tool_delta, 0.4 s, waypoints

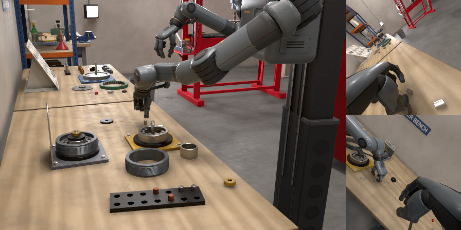R -31 225 1639, 0 100 1, -89 0 -46, 17, tips 17 30 124, 25 63 125, 6 63 125, -13 40 67. L -115 450 1414, 0 100 1, 26 1 -97, 18, tips 17 -20 107, 26 -67 108, 6 -44 75, -13 -40 67. Camera 492, 0 30 95, 100 0 0

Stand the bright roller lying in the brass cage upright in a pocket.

R500501500500500500499t501500500i500500500r500500500 L498499505500500500496t500496500i500501500m500500500r500501500
